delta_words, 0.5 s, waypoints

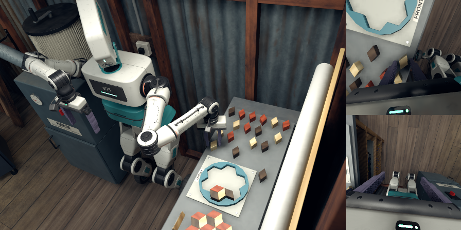R -534 898 864, 0 100 0, -88 0 47, 128. L 7 1159 903, 0 100 0, -100 0 7, 46. Base. Camera 2073, -12 71 69, 99 16 0

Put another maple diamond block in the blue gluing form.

R right 0 L up 6 tipaway 0 close 25
